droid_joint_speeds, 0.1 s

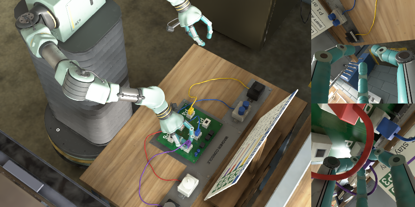R joints 102 22 -128 79 -127 48 -117, 721 -169 54, 63 0 -78, 78 2 63, 8, tips 0 -4 140, 16 5 145, -16 5 145. L joints 129 38 -127 122 -130 68 -108, 555 188 200, 62 -2 -78, -78 -1 -62, 35, tips 0 26 147, 22 -13 147, -21 -13 147. Torso joints 367. Base. Camera 1160 -918 1701, -33 42 -84, 81 58 -2

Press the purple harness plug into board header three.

[0.00, 0.01, 0.00, 0.00, 0.00, -0.01, 0.00, 0.94, 0.000, 0.000, 0.000, 0.000, 0.000, 0.000, 0.000, 0.000, 0.000, 0.00, 0.00, 0.00, 0.00, 0.00, 0.00, 0.00, 0.76, 0.000, 0.000, 0.000, 0.000, 0.000, 0.000, 0.000, 0.000, 0.000, 0.000, 0.000, 0.000, 0.00]
